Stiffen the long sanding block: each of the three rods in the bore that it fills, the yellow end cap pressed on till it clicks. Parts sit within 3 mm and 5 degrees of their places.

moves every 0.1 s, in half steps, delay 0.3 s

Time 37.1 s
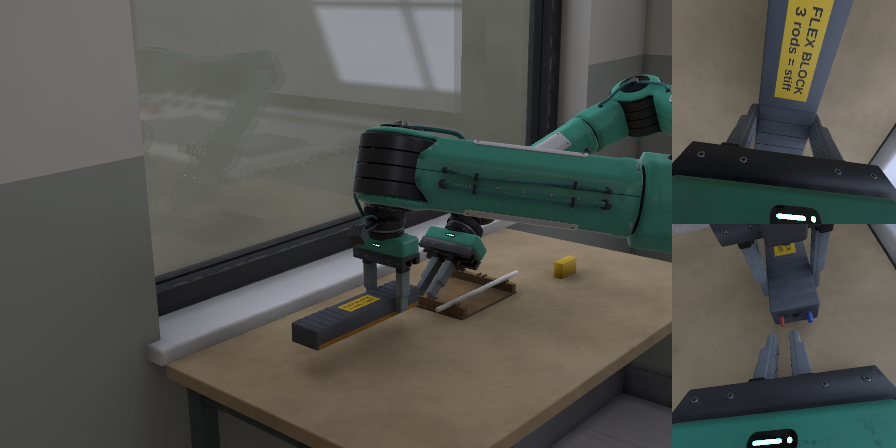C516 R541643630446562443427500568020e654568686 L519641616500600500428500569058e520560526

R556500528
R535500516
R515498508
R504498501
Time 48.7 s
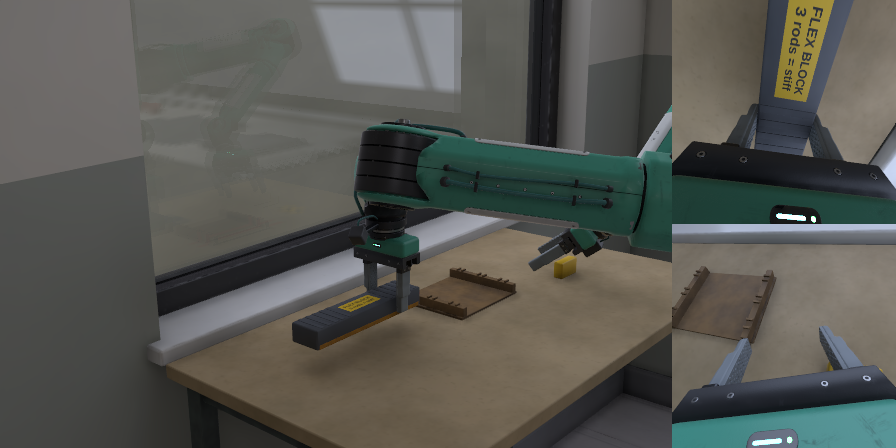C516 R600642671429561535545500590084e699553696 L520641616500600500428500569058e520559526

R525500513500514500500e520524497
hold
hold
hold
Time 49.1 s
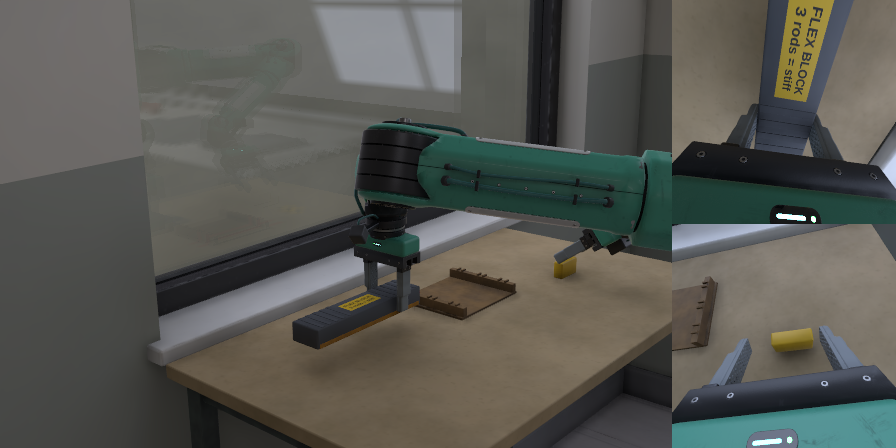C516 R617643680443561555570500572084e718568696 L520641616500600500428500569058e520559526

R502498499
hold
R498510501502500499497
R492530507e489530504
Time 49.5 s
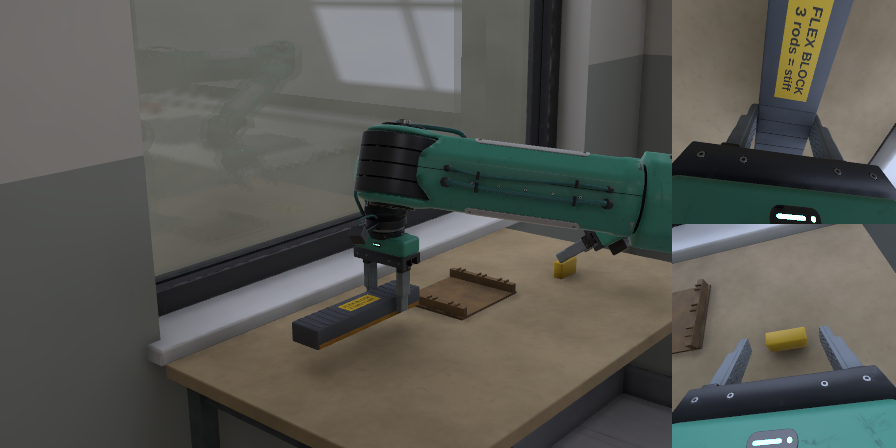C516 R617643680443561555570500571084e718568696 L520641616500600500428500569058e520559526

R489542510499500498494e492542501
R489542512e490534501
R492530507e484518501
Re490506501
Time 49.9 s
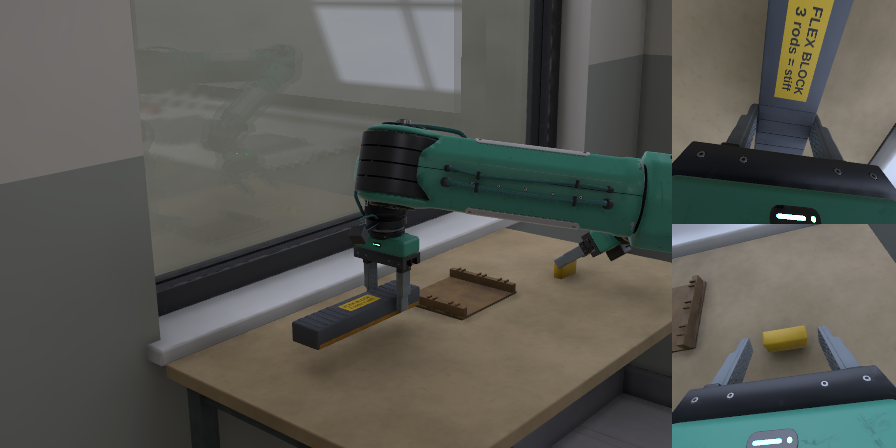C516 R616648682444562555570499571076e716573697 L520641616500600500428500569058e520559526

hold
hold
R502498499500500500460
R502498499500500500460
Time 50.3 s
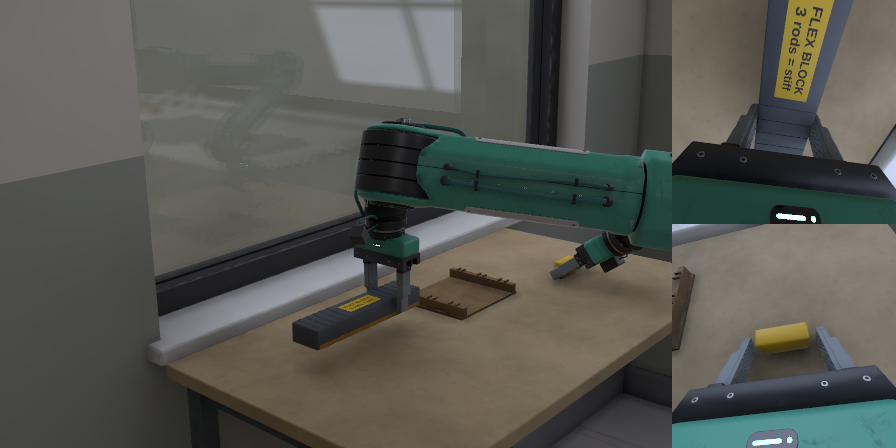C516 R615653683444562555570500571076e715575697 L520641616500600500428500569058e520559526

R501498497500500500460
R501498497500500500490
R501498497501500502490
R501498497501500502490
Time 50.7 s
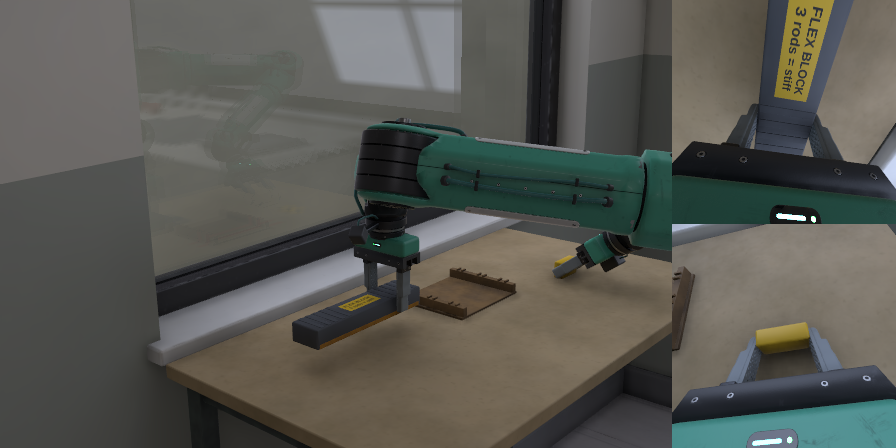C516 R615653683444562555570500571057e715575697 L520641616500600500428500569058e520559526

hold
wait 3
R497476499500494500500
R494456496500488500500
R481448487500480500500
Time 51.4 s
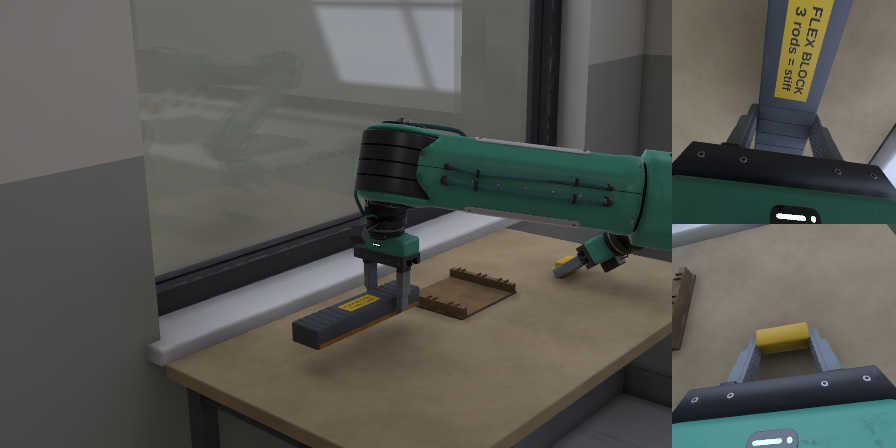C516 R615653683444561555570500571057e715575697 L520641616500600500428500569058e520559526

R464456474500472500500
R440472459500462500500e470472504 Le501502504
R419488447500452500500
R407496437500446500500
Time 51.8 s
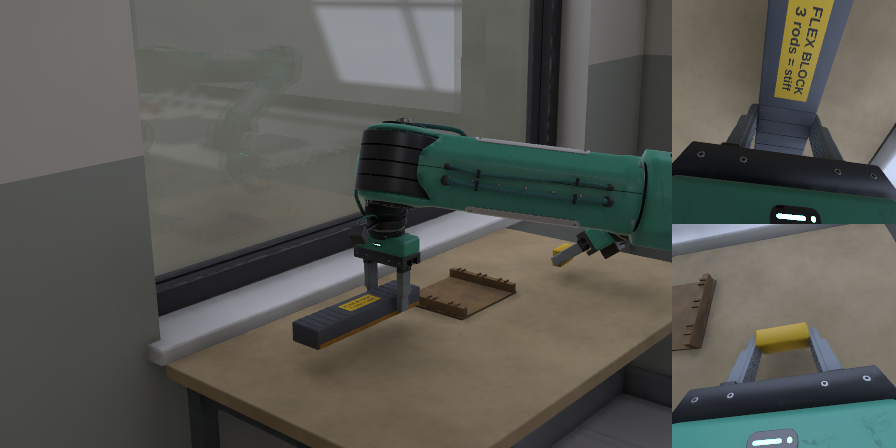C516 R610644680437562547559500581057e718570696 L520641616500600500428500569058e520559526

R403496432500442500500
R405496431500442500500
R408496434500446500500
R419498441500454500500
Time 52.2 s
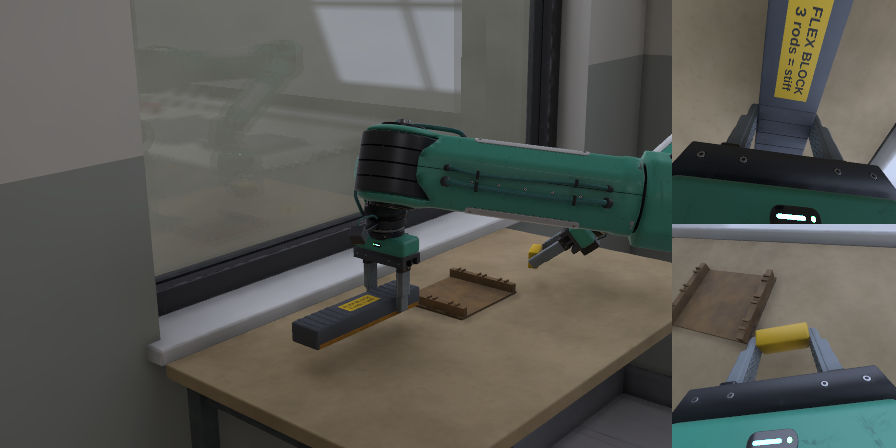C516 R591643668424562519524500597057e705565697 L520641616500600500428500569058e520559526

R430498450500460500500
R441496457501466502500
R447498461501472502500
R450498464500474500500
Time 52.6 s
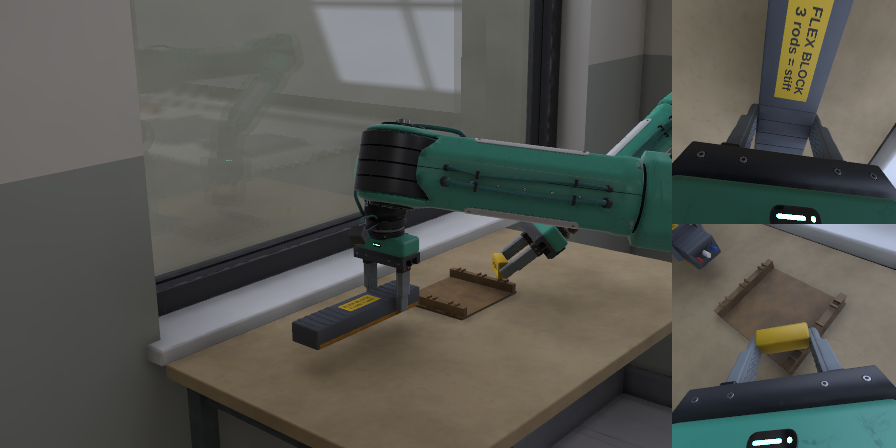C516 R573643656422562492489500599057e686558696 L520641616500600500428500569058e520559526

R450498464500472500500
R452498464500472500500
R452496464500474500500
R452496465500474500500
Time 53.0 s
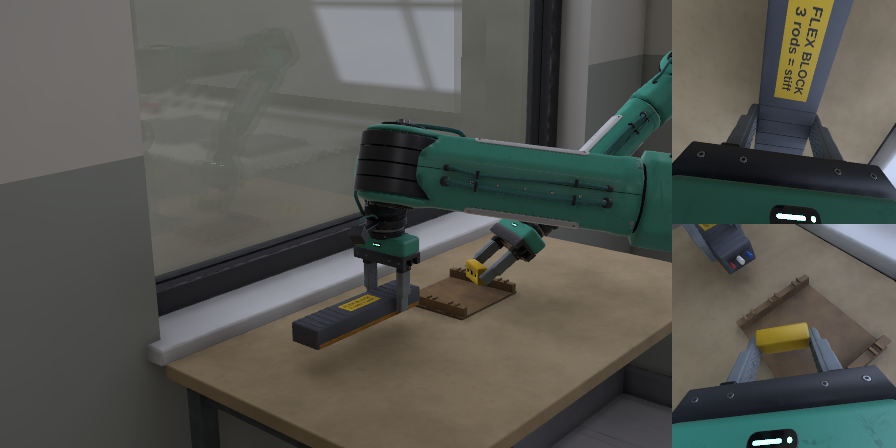C516 R561643648425562475468500595057e672553691 L520641616500600500428500569058e520559526

R452498465500474500500
R452498465500474500500
R452498465500474500500
R452498465500472500500
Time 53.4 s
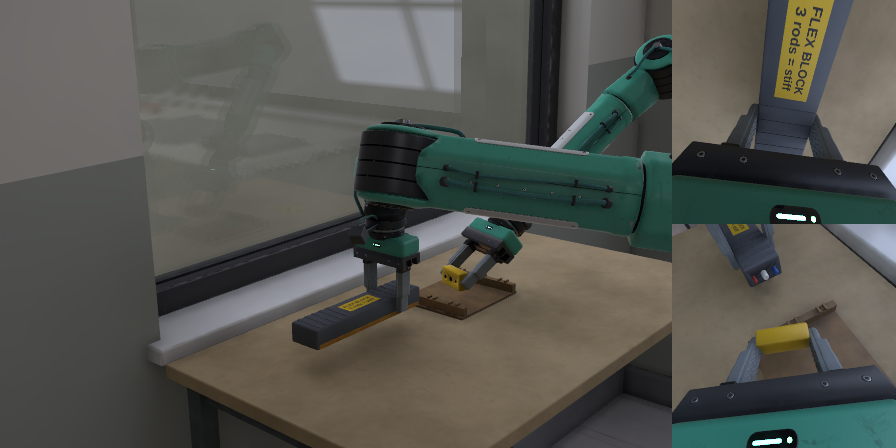C516 R550643641432562461450500587057e657550685 L520641616500600500428500569058e520559526

R455498467501474502500
R460498469501478502500
R468498475500482500500
R483496487500488500500
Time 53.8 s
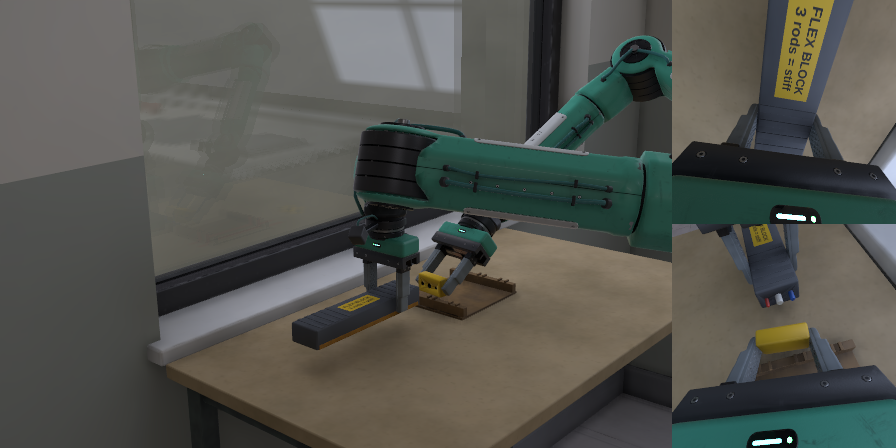C516 R541643634441562449435500576057e647550679 L520641616500600500428500569058e520559526

R496496495
hold
hold
hold
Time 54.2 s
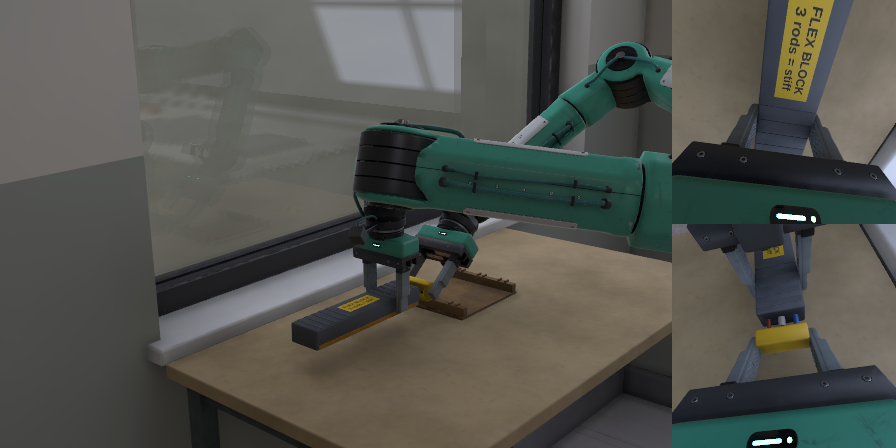C516 R535643630447562442427500568057e638552673 L519641616500600500428500569058e520559526

hold
R495496497
R489496493
R490496489
R492498488
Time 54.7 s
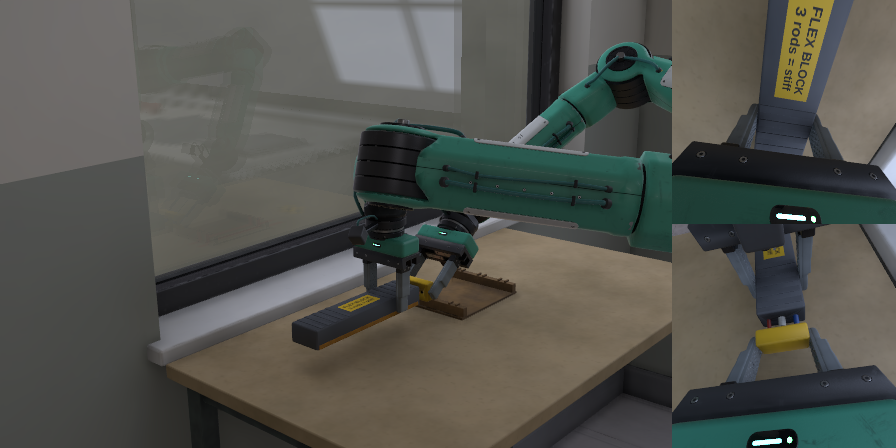C516 R535643630447562442427500568057e638552673 L519641616500600500428500569058e520559526

R492498488
R489498487
R489498485
R488496483
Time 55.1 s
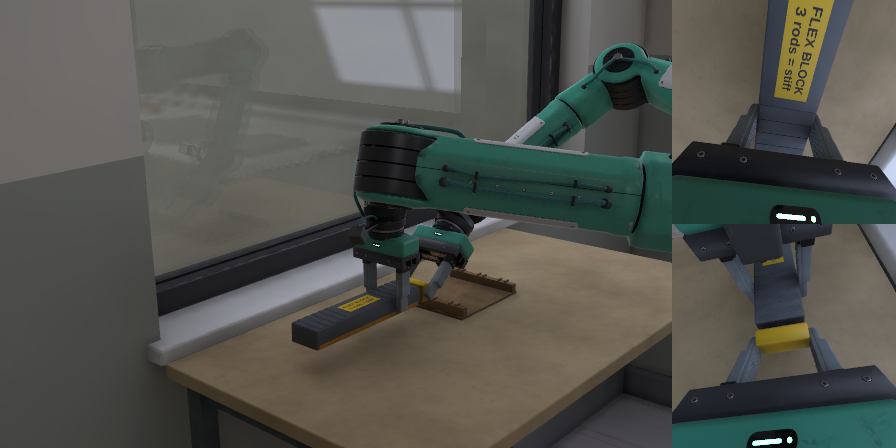C516 R532642628447562442427500568057e636552671 L519641616500600500428500569058e520559526

R490496484
hold
hold
R501496496
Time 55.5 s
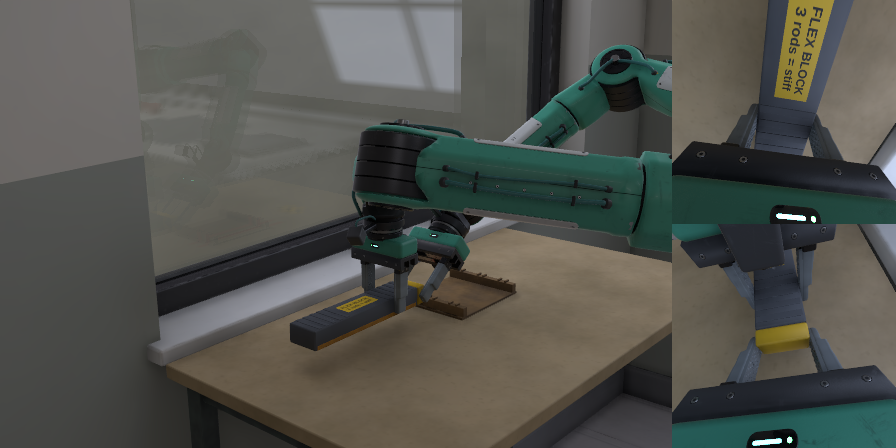C516 R530642627447562442427500568057e634553670 L518641615500600500427500569058e520559525

R507496502
R511498507
R511498509
R509498508
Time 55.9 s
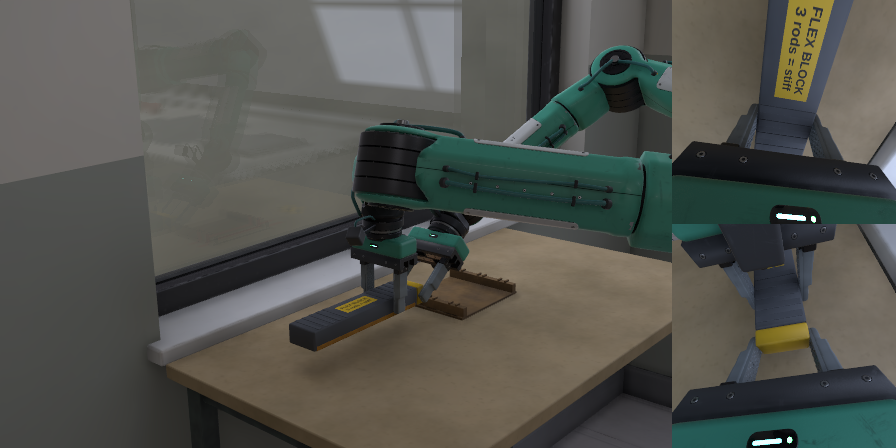C516 R530642627447562442427500568057e635553670 L519641616500600500427500569058e520559526

hold
hold
R503498501
R502498499501500502527
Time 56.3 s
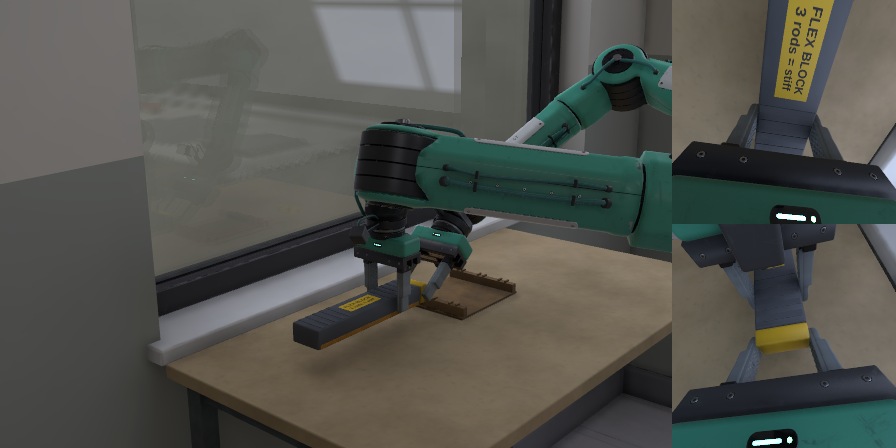C516 R531642628447562442427500568057e636553671 L520641617500600500427500569058e520559526

R502498499
hold
hold
R505496503
R516492516
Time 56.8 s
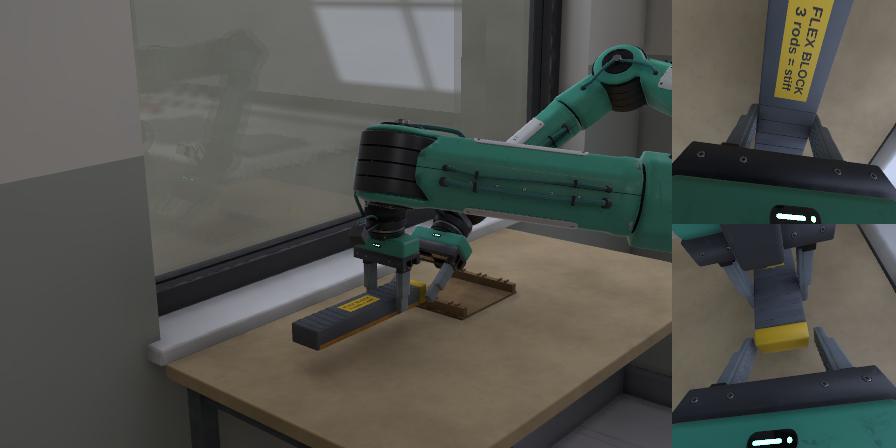C516 R531642628446562443427500568082e636553671 L520641616500600500428500569058e520559526

R532488533 L506496500
R551482552 L525494500
R567478568 L549494500
R574474576e579500553 L577494502499502503500
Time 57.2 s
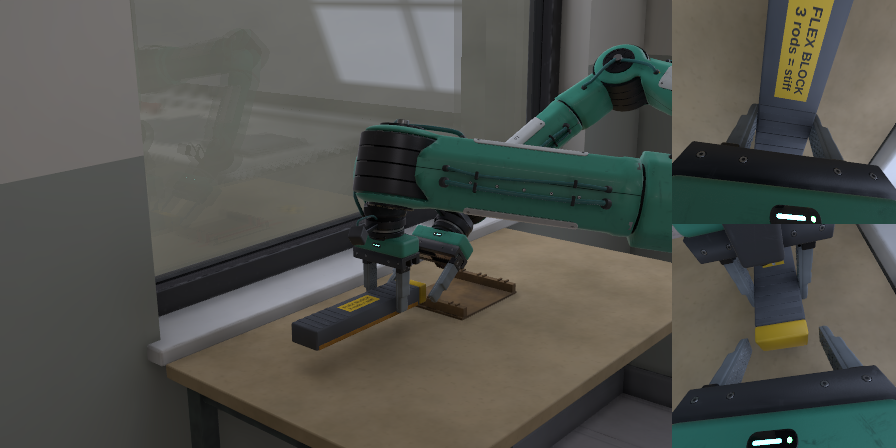C516 R533642630446562443427499568084e639552674 L519641616500600500428500569058e520559526

R576474580e588508555 L596494501
R572474577e583508546 L606494502500504500500
R567476568e578508537 L611494503
R551482552e560512526 L614496499
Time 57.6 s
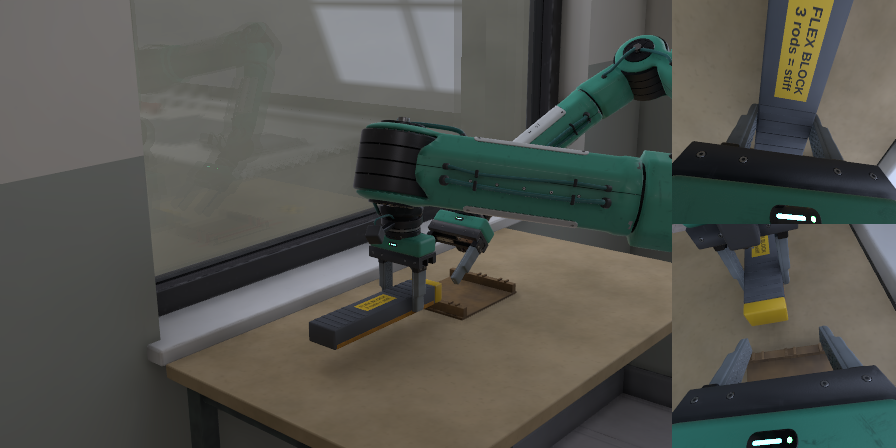C516 R545638642446562443427499568084e651550682 L529641616500600500428500569058e521558527

R536488537e537514517 L612496500498504501500
R518492517e518512509 L604496501
R506496504e505506503 L591498501
L567508498500502500500
